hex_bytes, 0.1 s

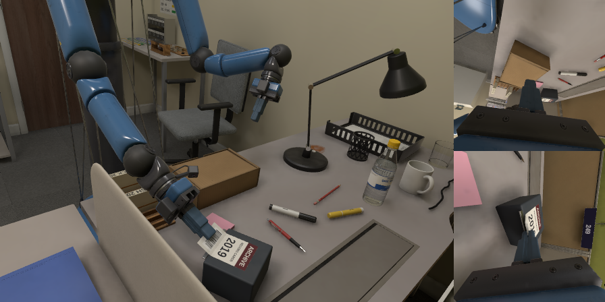R 3 474 520, 74 47 -48, 42 -88 -21, 0. L 130 371 969, -30 83 -48, 85 0 -53, 0. Base. Camera 566, 4 46 89, 100 -10 0

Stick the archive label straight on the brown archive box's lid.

7F988E7CC800800800FFE77688D8A57A97FE77EFF8800800800
